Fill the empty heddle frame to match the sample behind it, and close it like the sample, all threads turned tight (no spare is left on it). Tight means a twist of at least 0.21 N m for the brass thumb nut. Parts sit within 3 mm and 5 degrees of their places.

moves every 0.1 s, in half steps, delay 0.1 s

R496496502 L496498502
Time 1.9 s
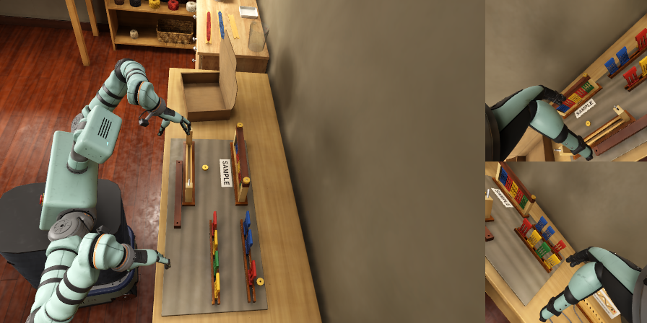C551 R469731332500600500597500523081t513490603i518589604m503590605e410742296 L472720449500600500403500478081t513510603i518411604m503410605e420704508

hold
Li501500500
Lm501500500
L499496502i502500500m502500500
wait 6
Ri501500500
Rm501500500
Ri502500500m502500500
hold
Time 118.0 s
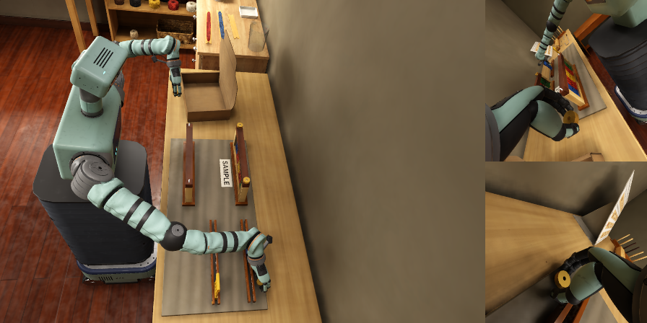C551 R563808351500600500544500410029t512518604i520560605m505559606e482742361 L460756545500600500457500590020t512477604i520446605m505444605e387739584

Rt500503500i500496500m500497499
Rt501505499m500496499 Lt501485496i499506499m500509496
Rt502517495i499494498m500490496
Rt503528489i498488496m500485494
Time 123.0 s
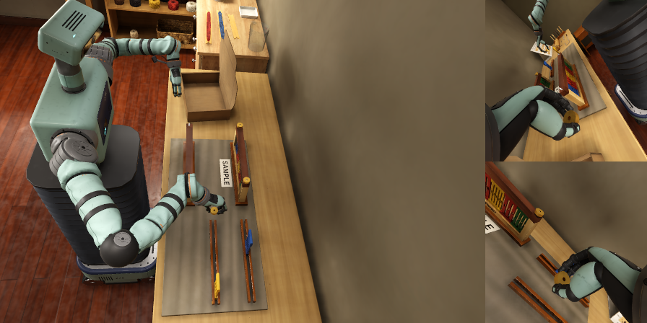C551 R513761397500600500600500510019t513523604i521554605m505555606e454699331 L460757545500600500457500590020t513477604i519445605m505445605e383731578

Re498484506 L497496498e495488484
R498496499e499486504 Le495488486
Re499488504 L497496500e496490489
Rt501520493m500488495e499490504 Lt499484495e497492490
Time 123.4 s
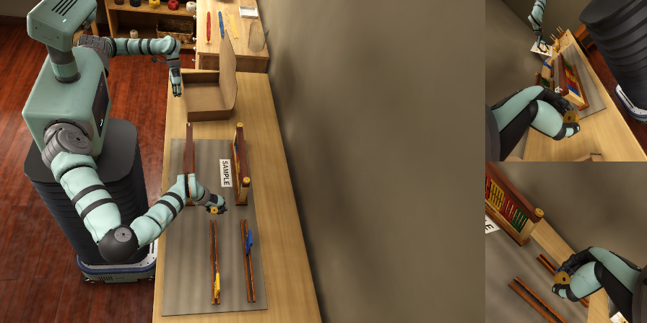C551 R513761397500600500600500510019t513523604i521554605m505555606e454696333 L460757545500600500457500590020t513477604i519445605m505445605e382728574

R497496500e498492503 Le497492490
Re499492502 L498494499
hold
hold
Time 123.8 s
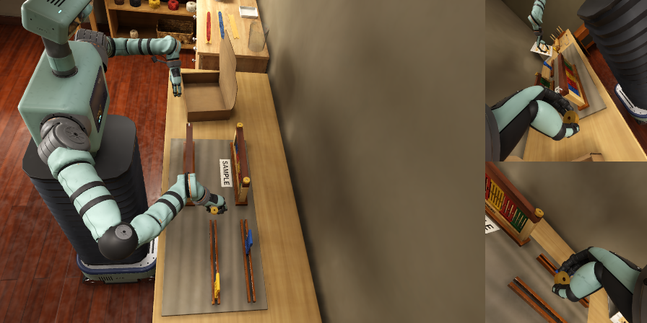C551 R513761397500600500600500510019t513523604i521554605m505555606e453694334 L460756545500600500457500590020t512477604i519446605m505444605e382726572

R498494499
hold
hold
hold
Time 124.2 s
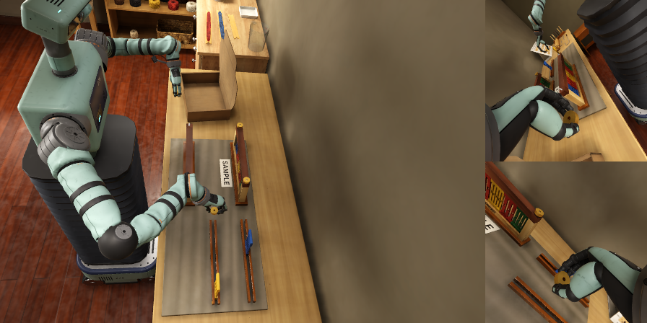C551 R513761397500600500600500510019t513523604i521554605m505555606e454694334 L460757545500600500457500590020t512477604i519446605m505444605e382726572

Re491516498
Re481542498
Re474560500
Re472568504
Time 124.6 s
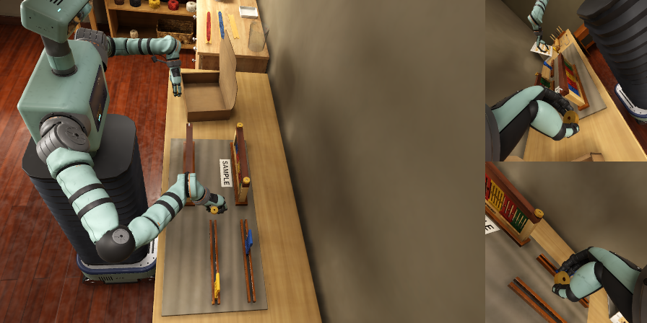C551 R513761397500600500600500510019t513523604i521554605m505555606e452698333 L460756545500600500457500590020t512477604i519446605m505444605e382726572

Re470572510
Rt500520493e468576515
Re467578523
Re472568526 Lt502484495
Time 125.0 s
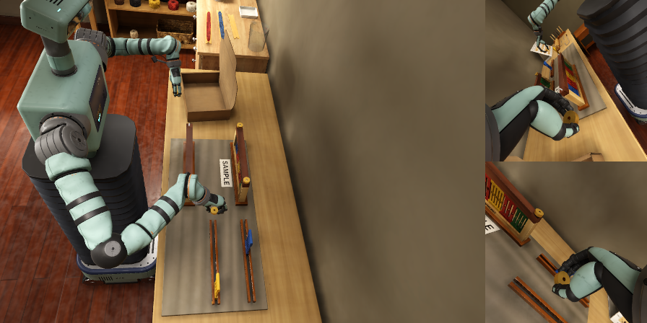C551 R513761397500600500600500510019t513523604i521554605m505555606e445714335 L460756545500600500457500590020t512477604i519446605m505444605e382726572

hold
hold
hold
R487496517501494498500 L508498481500488500500
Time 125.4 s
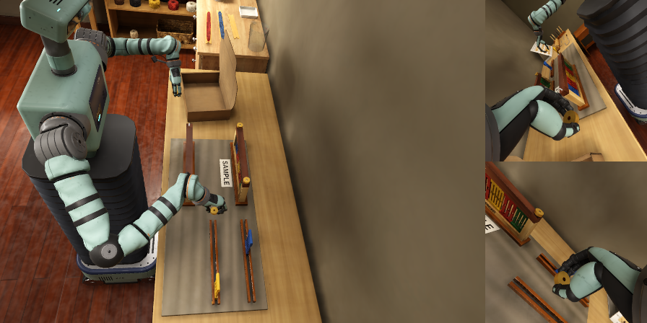C551 R513761397500600500600500510019t513523604i521554605m505555606e441722338 L460756545500600500457500590020t512477604i519445605m505444605e382726572

R471496538500486500500 L518500461500476500500
R459496557500480500500 L521500453501472498500
R450496568500478500500 L522500452501468498500
R446496572500476500500 L524502450498468499500e516530477
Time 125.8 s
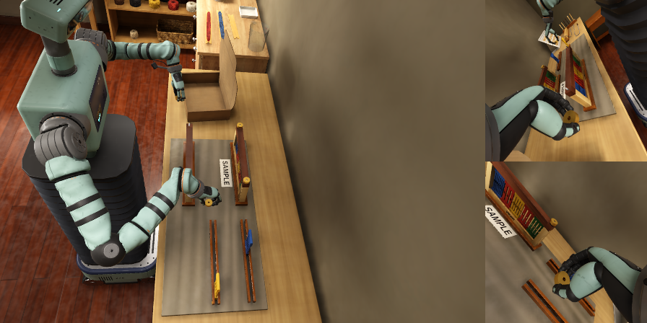C551 R506761407501600500598499521019t513523604i521554605m505555606e441724340 L464757537500600500441499581020t513477604i519445605m505444605e383729570

R447496575502474501500 L525502448498468499500e521534473
R447496575502474501500 L525500448501468498500e522532474
R449498569500476500500 L525500448501468498500e525530471
R457498558500480500500 L525502448498468499500e527530468
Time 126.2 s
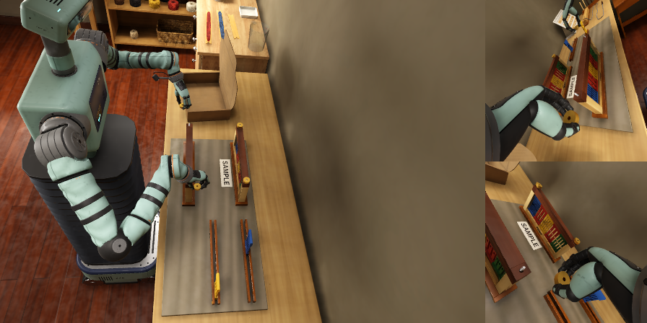C551 R494761423501600500592500540019t513523604i521554605m505555606e443729345 L471759526500600501423499564020t513477604i519445605m505444605e388735565

R466496547502482501500 L524502450498468499500e530532465
R474496533502488501500 L524502450500468500500e533532460
R481496521500492500500 L521500453500470500500e532528459
R490496510 L517498462500478500500
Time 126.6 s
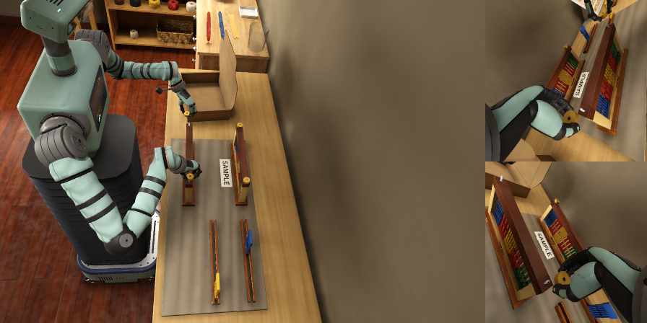C551 R488761433500600500587500550019t513523604i521554605m505555606e445732351 L477760515499600500410499543020t513477604i519445605m505444605e395742557

R495496504502498501500 L510498475501484498500
L504498485
L499498494498498499500
hold
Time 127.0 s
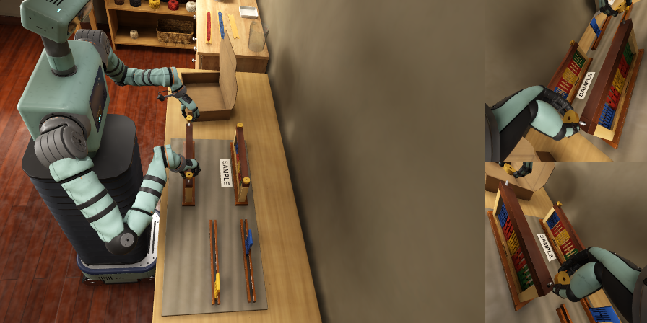C551 R487761434500600501586500551019t513523604i521554605m505555606e446732352 L479760510500600500406500533020t513477604i519445605m505444605e400746551

L497496500500500500500
hold
R498498499
hold
hold
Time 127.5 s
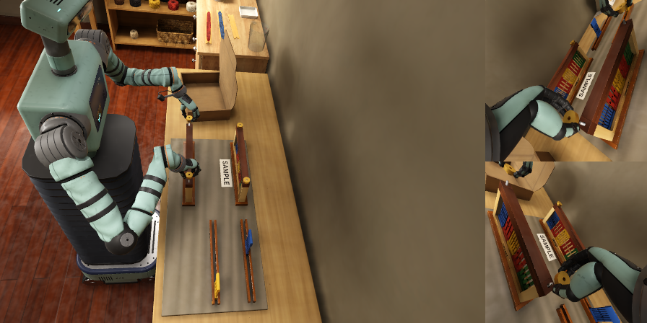C551 R487761434500600501586500551019t513523604i521554605m505555606e446732352 L479760510500600500406500533020t513477604i519445605m505444605e400746551

Lt500485495i499507498
hold
L497498500
L496498502
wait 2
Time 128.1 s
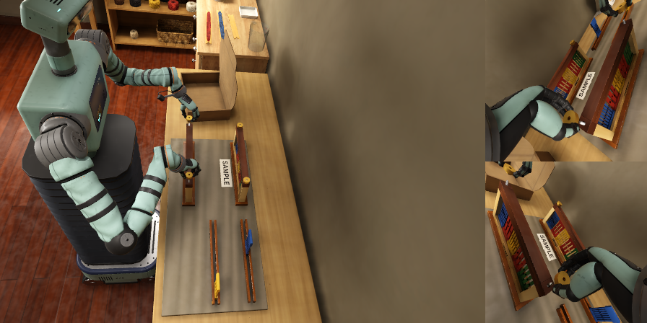C551 R487761434500600501586500551019t513523604i521554605m505555606e446732352 L479760510500600500406500533020t512477604i519445605m505444605e399746551

hold
R497510500 L498508499
R499522502 L498520499
R499518502 L497518500
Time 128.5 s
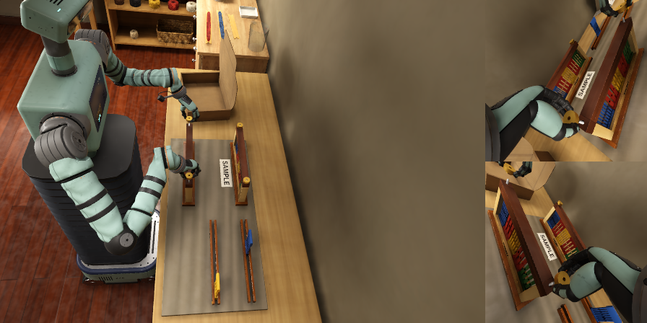C551 R487763434500600500586500551019t513523604i521554605m505555606e445733352 L479762510500600500406500533020t512477604i519445605m505444605e399746551

R497510500 L497512500
R497508500 L498508499
R497506500 L498506499
R498504499
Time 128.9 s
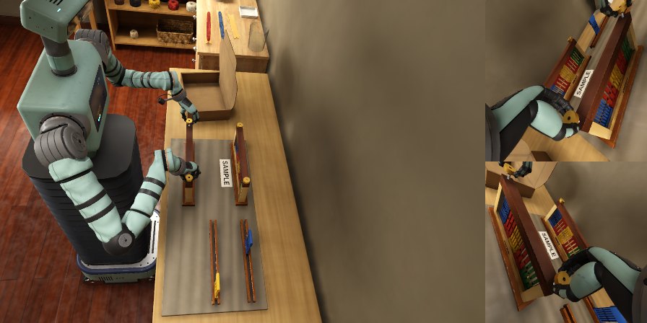C551 R487766434500600501586500551019t513523604i521554605m505555606e444734352 L479765510500600500406500533020t512477604i519445605m505444605e397747550

L497502500
hold
hold
L498488499
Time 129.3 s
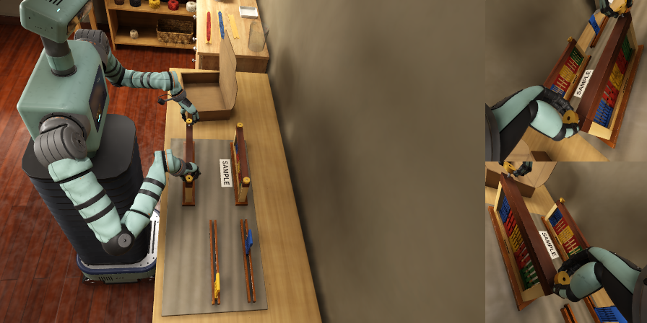C551 R487767434500600501586500551019t513523604i521554605m505555606e443734352 L479766510500600500406500533020t512477604i519446605m505445604e396747550

L498474499
L497472500
L497476500
L498482499
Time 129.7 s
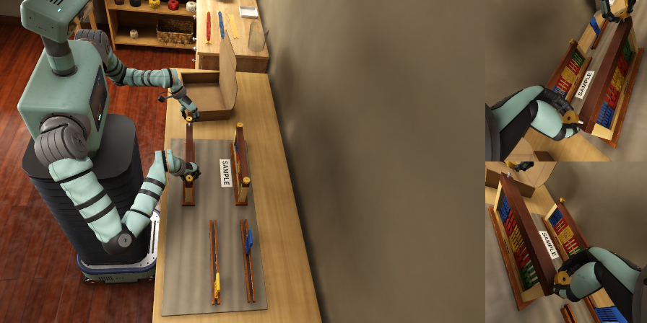C551 R487767434500600501586500551019t513523604i521554605m505555606e443734352 L479762510500600500406500533020t512477604i519446605m505445605e398746551

L498490499
hold
L497496500
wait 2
L498510499
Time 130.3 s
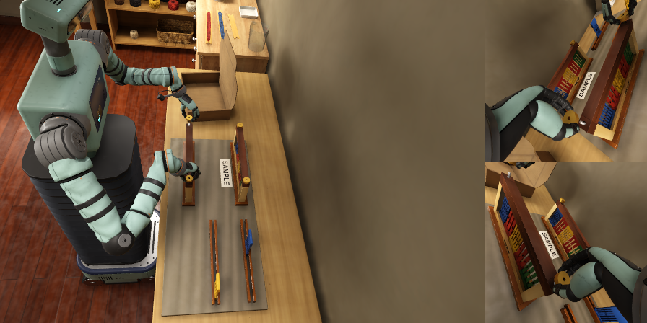C551 R487767434500600501586500551019t513523604i521554605m505555606e443734352 L479760510500600500406500533020t512477604i519446605m505445605e399746552

Rt500520493i498491497 L498520499
L497518498e487510487
L496512499
L497508500
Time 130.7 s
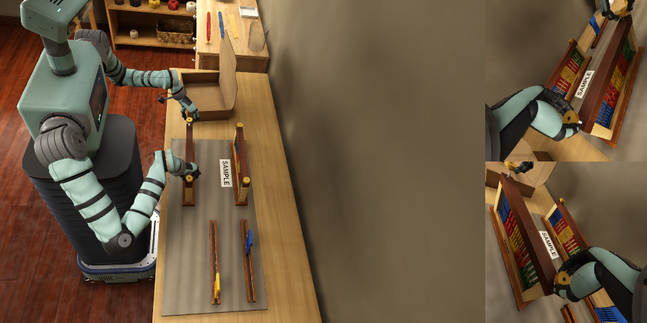C551 R487767434500600501586500551019t512523604i520554605m505555606e443734352 L479764510500600500406500533020t512477604i519446605m505445605e398747550

L498506499
L498502499
L497502500
hold
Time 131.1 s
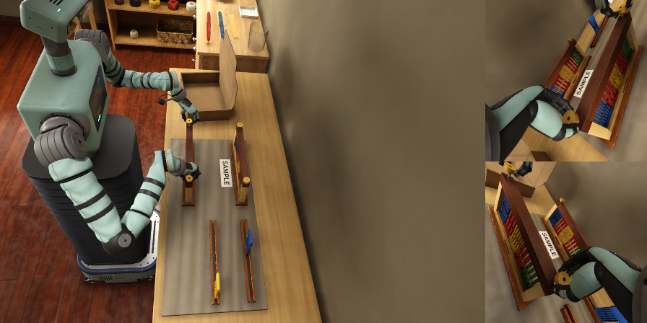C551 R487767434500600501586500551019t512523604i520554605m505555606e443734352 L479765510500600500406500533020t512477604i519446605m505445604e397747550

hold
L498488499
L498474499
L498470499
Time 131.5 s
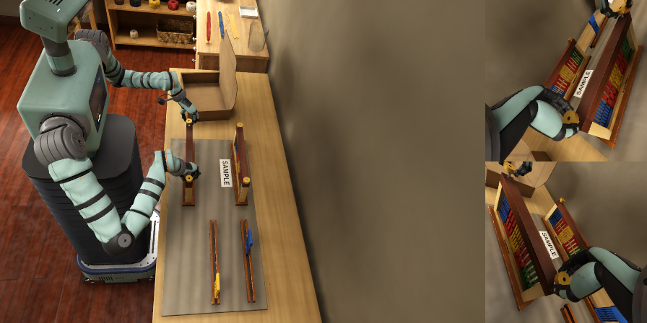C551 R487767434500600501586500551019t512523604i520554605m505555606e443734352 L479765510500600500406500533020t512477604i519446605m505445605e397747550

Rt502521493i498491497m500487494 L497476500
L497484500
L498490499
hold
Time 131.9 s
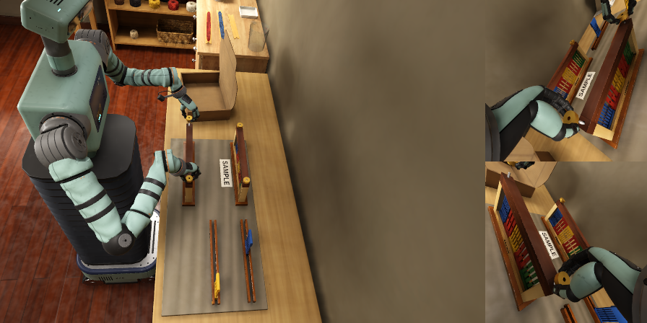C551 R487767434500600501586500551019t512523604i520554605m505555606e443734352 L479761510500600500406500533020t512477604i519446605m505445605e399746551

hold
hold
L497510500
L499520502
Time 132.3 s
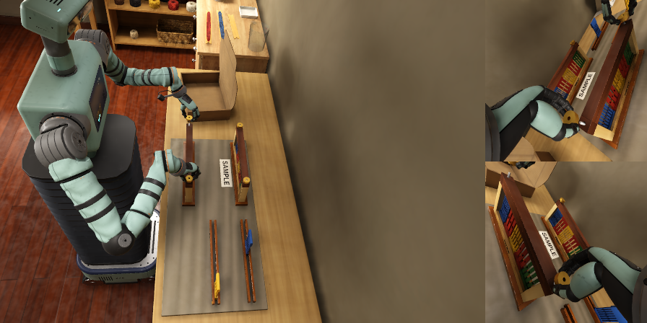C551 R487767434500600501586500551019t512523604i520554605m506555606e443734352 L479760510500600500406500533020t512477604i519446605m505445605e399746551

L500518500
L498512499
L497508498
L498506499
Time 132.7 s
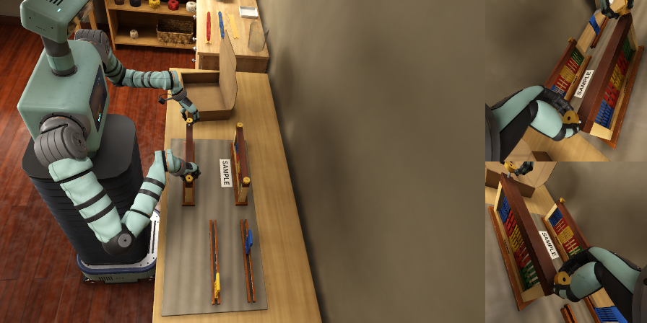C551 R487767434500600501586500551019t512523604i520554605m506555606e443734352 L479765510500600500406500533020t512477604i519446605m505445605e397747550

hold
L497500500
hold
hold
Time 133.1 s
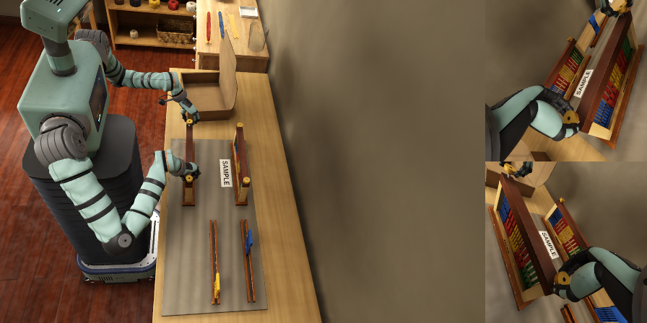C551 R487767434500600501586500551019t512523604i520554605m506555606e443734352 L480766510500600500406500533020t512477604i519446605m505445605e397747550

Lt502484496
hold
R497498500t501516495i499493498m500491496 L497498500t501488497i500505499m500506498
R497500500t500506499i500498500m500497499 L497504500t500496499i500502499m500502499
R497502500500498500500t500499500i500501500m500501500 L497508500500498500500t499501500i500499500m500499500
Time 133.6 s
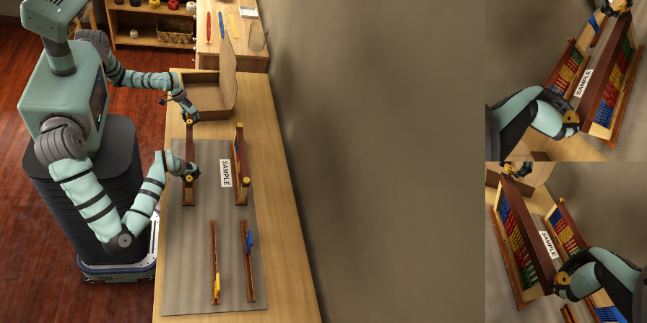C551 R487767434500600501586500551019t512523604i520554605m506555606e443734352 L480766510500600500406500533020t513477604i519445605m505445605e397747550

R498500499500486500500t500499500i500501500 L497504500500494500500t499501500m500499500
R498498499500466500500t500499500i500502500m500501500 L497498500500490500500t499502500i499499500m500499500
R497498498500434500500t500498500i500502500m500502500 L497498500500482500500t499503500i499498500m500498500
R497498498500408500500t500496500i500504500m500504500 L499498502500474500500m500498500
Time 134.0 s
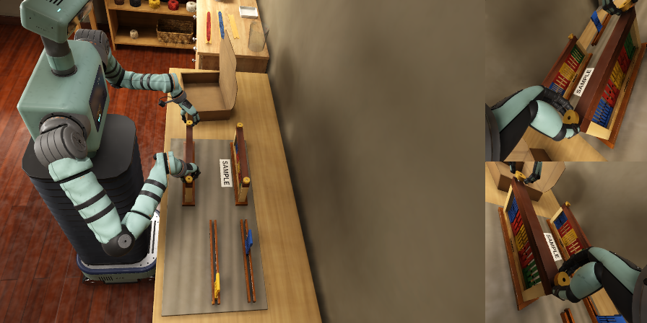C551 R487768434500600500579500562023t512520605i520556605m506557606e444732350 L479768510500600500404500529024t512479604i520443605m505442605e396748548

R498496499500398500500e547430478 L500496500500470500500i500498500
R501496498502396501500t500498500i500502500 L498496499501468498500
R501494498502394501500 L497498500501468498500
R500494500502394501500e549480541 L497498500500470500500t501500500
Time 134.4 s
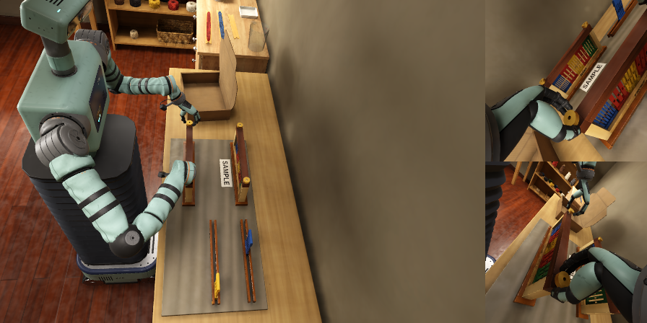C551 R487768434500600499516501599030t512517605i520559605m506561606e454717345 L480768510500600500400500507028t512481604i519441605m505440605e395752542

R499494502502394501500t501501500i500501500m500500499 L497496500500470500500i501499500
R499494502502394501500 L497496500502470501500t501501500m500499500
R497496500500394500500 L497498500502470501500
R499496502500394500500 L498498499500470500500
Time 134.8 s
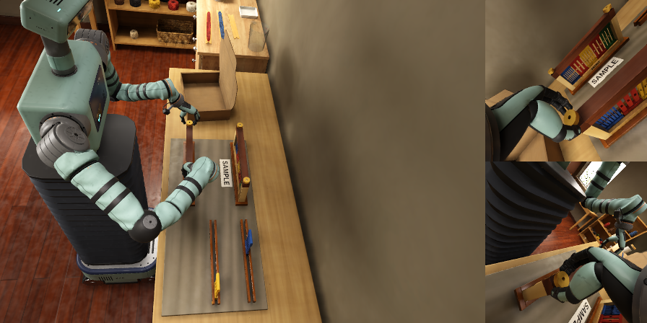C551 R487768433500600500448500585030t512517604i520560605m506561605e465714356 L479767510500600500401500487029t513481604i520440605m505440605e395755533

R499496502499394502500 L498498499500470500500e505508468
R499496502498394499500 L499498502501470498500e511504483
R499496502498394499500 L499498502501470498500e514502488
R499496502498398499500 L497498500500470500500e515502487
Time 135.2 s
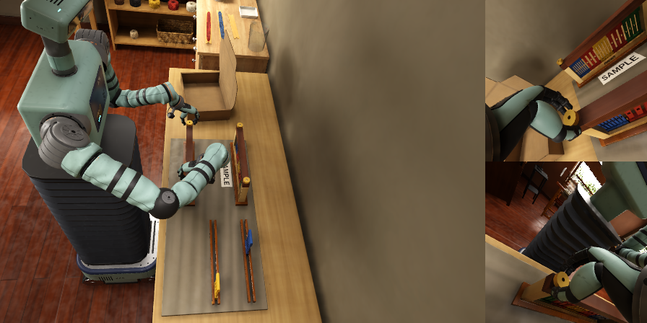C551 R487768433500600501401499511030t513518604i520560605m506561605e474710373 L480768510500600500408500461030t513482604i520440605m505439605e396757526

R499496502498412499500 L497496500500476500500e516500492
R498498499498432499500 L498496499500482500500e514498498
R498498499498462499500 L498496499500490500500
R498496499498488499500
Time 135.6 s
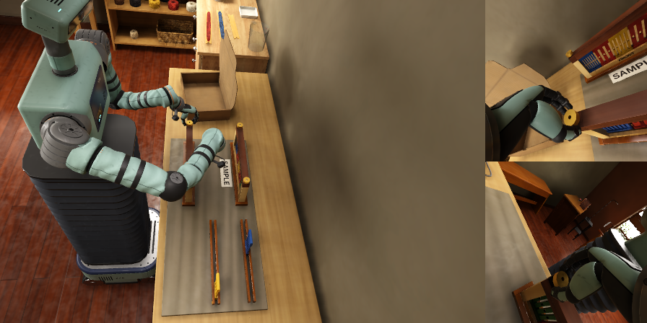C551 R487768434499600500412500452030t513518604i520560605m506561605e478707385 L480768511500600500416500446030t513482604i520440605m505439605e399757524

hold
hold
Rt500503500i500498500m499498500 L498498499t500497500i500503500m500502500
R497498500500504500500t500505500i500496500m499495500 L498498499500502500500t500495500i500505500m500505500
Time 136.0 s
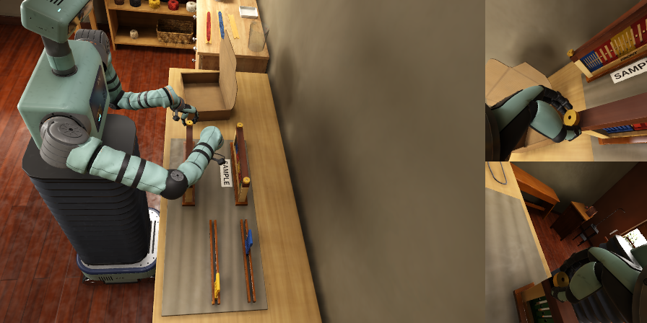C551 R487768434500600500418500443030t513518604i520560605m506561605e478706386 L480768510500600500418500443030t513482604i520440605m505439605e399757524

R497498500500510500500t500505500i500496500 L498498499500508500500i500505500
R498498499500518500500t500504500i500495500m500496500 L497496500500520500500t500496500i500504500m500505500
R498498499500540500500t500506498i500498499m500498499 L497496500500542500500t500495499i499503499m500502499e499482573
R497496500500564500500t502517495i499493498m500493497 L498498499500564500500t501483495i498509497m500507497
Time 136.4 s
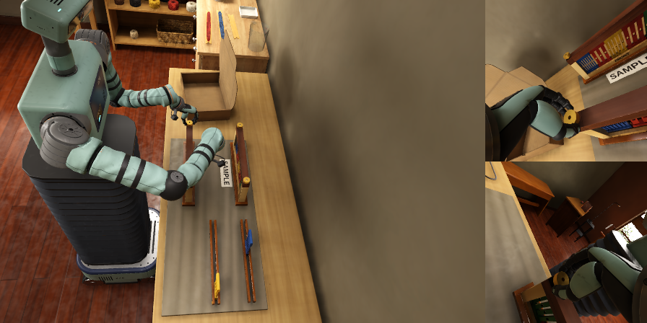C551 R487768434500600499412499453023t512522605i520556605m505557605e478706385 L480768510500600500411500454023t513478605i521443606m505443606e399756527

R497498500500586500500t504527489i498488496m500488494 L497498500500584500500t502474490i498513496m500511495
R496498499500598500500m500488495 L497498500498598499500t501476491
R495496496500604500500t504526490i498487496m499488496 L497496500498604499500m500511496
R494496498501604498500t504525490 L497496500500606500500
